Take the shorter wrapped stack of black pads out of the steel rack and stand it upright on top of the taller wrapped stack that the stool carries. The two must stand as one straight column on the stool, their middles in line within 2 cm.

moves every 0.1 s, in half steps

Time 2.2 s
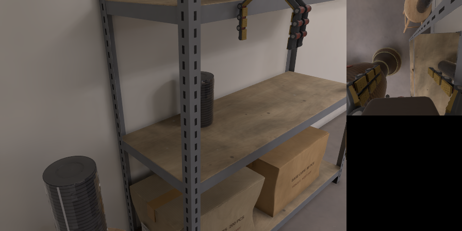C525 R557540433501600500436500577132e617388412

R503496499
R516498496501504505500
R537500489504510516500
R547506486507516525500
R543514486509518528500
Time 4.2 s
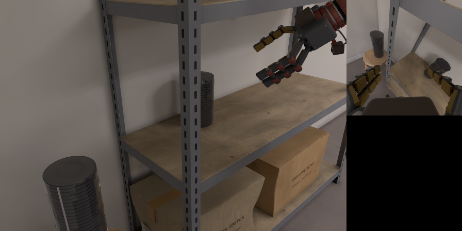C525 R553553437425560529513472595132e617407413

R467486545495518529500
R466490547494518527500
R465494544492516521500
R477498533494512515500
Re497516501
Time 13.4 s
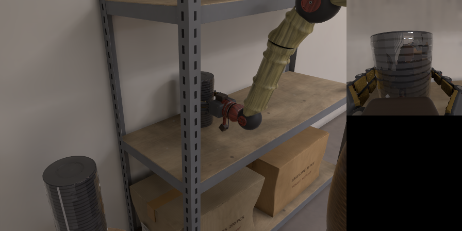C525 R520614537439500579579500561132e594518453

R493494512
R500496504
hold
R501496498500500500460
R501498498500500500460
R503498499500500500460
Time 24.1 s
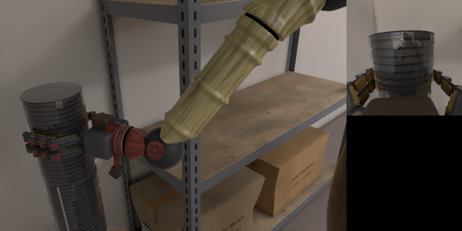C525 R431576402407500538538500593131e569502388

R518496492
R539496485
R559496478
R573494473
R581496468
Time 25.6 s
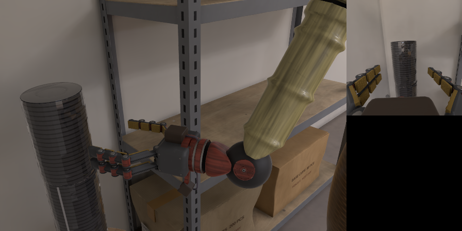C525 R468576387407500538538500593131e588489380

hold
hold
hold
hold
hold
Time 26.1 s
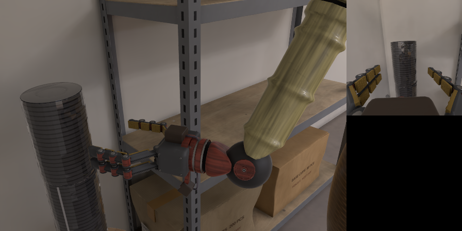C525 R468576387407500538538500593131e588489380

hold
hold
hold
hold
hold
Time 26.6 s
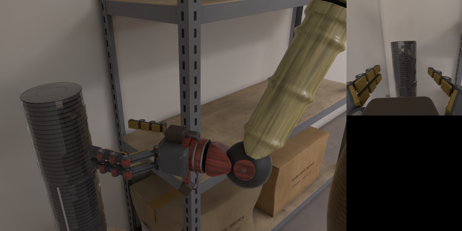C525 R468576387407500538538500593131e588489380

done
